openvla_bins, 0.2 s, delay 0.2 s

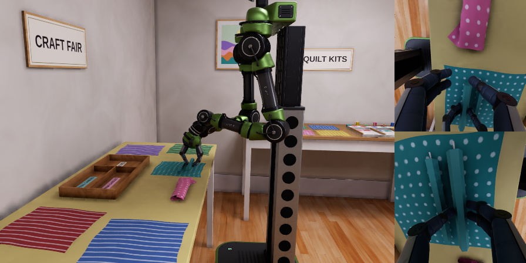R -37 172 1774, -13 97 20, 98 15 -10, 19, tips 0 -18 145, 12 18 146, -12 18 146. L -28 150 1629, -1 98 18, -99 -3 12, 31, tips 0 24 145, 12 -24 146, -12 -24 146. Base. Camera 1326, 1 -98 -18

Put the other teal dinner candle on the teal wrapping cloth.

128 129 128 128 128 128 8 128 127 129 128 128 128 128 128 128 128 128 128 128 128 128 62 128 128 128 128 128 128 128 128 128 128 128 128
